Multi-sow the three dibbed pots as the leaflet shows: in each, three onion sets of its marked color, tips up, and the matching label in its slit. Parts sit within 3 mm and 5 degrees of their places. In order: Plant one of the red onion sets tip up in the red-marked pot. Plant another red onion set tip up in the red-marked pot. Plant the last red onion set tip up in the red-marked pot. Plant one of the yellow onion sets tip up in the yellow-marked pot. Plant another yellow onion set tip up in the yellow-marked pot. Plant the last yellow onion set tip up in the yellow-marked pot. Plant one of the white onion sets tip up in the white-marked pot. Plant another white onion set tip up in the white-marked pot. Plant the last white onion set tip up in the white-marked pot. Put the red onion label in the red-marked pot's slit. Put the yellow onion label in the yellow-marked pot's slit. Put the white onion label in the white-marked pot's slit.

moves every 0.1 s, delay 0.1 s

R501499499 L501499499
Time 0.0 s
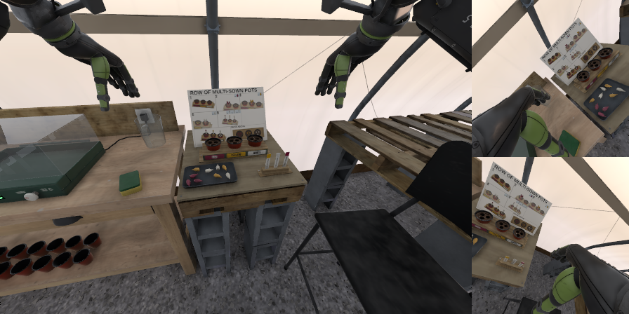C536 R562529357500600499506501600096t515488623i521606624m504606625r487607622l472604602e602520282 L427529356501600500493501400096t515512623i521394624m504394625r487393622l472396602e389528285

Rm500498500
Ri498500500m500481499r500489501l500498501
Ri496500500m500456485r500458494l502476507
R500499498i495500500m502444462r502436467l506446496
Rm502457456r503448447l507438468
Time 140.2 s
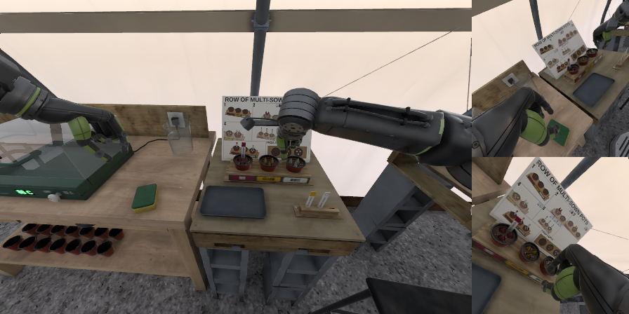C536 R542573350517598505518492598009t515530625i515564626m507544575r490540566l479539559e597533293 L429552329524596489460500408012t515472624i515434625m506457575r490460566l479461560e371552264

R534509461
R533513462
R527517469
R518518479
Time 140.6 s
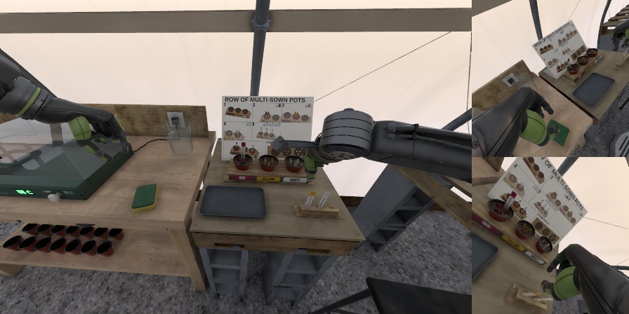C536 R556578334517598505518492598009t515530625i515564626m507544575r490540566l479539559e613537280 L429552329524596489460500408012t515472624i515434625m506457575r490460566l479461560e371552264

R509514489
R502507495
R499502498
hold
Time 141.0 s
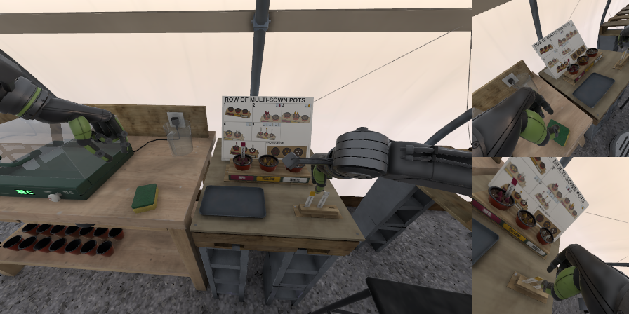C536 R559583330517598504518493598009t515530625i515564626m507544575r490540566l479539559e618541275 L429552329524596489460500408012t515472624i515434625m506457575r490460566l479461560e371552265

R500499499
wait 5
R498499500
hold
hold
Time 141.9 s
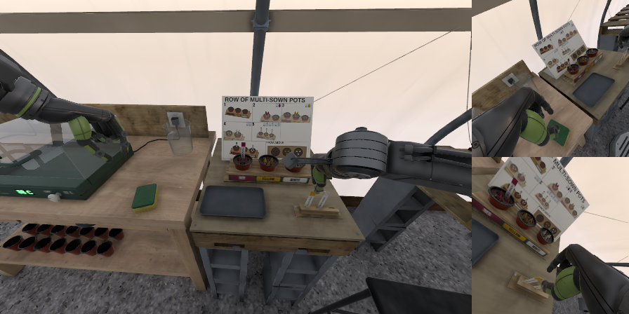C536 R559583330517598504518493598009t515530625i515564626m507544575r490540566l479539559e618541275 L429552329524596489460500408012t515472624i515434625m506457575r490460566l479461560e371552265

hold
R498499499
R498499499499500499500
hold
R498499500
hold
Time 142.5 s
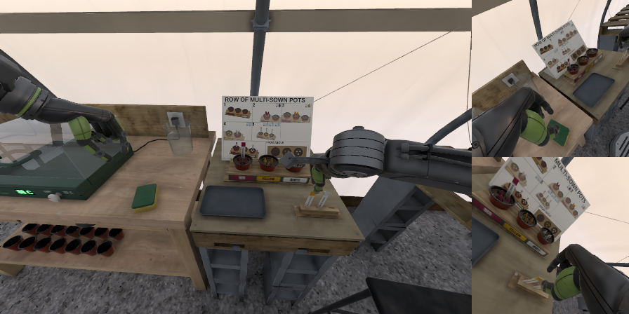C536 R559583330518598503518494598009t515530625i515564626m507544575r490540566l479539559e617541276 L429552329524596489460500408012t515472624i515434625m506457575r490460566l479461560e371552265

hold
hold
R500496503501505502500t500501500i500498500
R501494509501511504500e494496506
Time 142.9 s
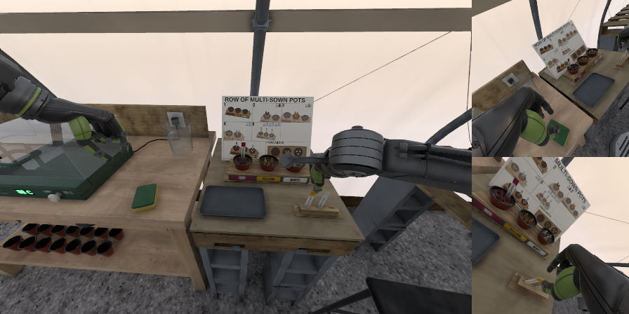C536 R559583331518598503518494598009t515530625i515564626m507544575r490540566l479539559e617541277 L429552329524596489460500408012t515472624i515434625m506457575r490460566l479461560e371552265

R501494516501514506500e491496509
R501495521501516506500e489497512
R501496524502517507500e488499513
R501497524503517507500e488500513
